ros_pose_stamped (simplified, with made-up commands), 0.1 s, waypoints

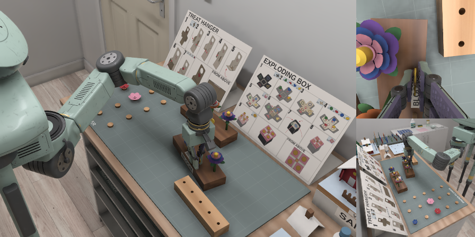R 620 -171 63, 0 0 -100, -99 17 0, 7. Base. Camera 78 -826 955, 44 62 -65, 82 -57 1
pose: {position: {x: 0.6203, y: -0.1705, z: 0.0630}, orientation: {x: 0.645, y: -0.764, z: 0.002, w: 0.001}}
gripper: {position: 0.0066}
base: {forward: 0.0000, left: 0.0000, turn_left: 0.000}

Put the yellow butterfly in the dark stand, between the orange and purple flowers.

pose: {position: {x: 0.6204, y: -0.1706, z: 0.0630}, orientation: {x: 0.641, y: -0.767, z: 0.002, w: -0.001}}
gripper: {position: 0.0147}
base: {forward: -0.0001, left: -0.0001, turn_left: 0.000}
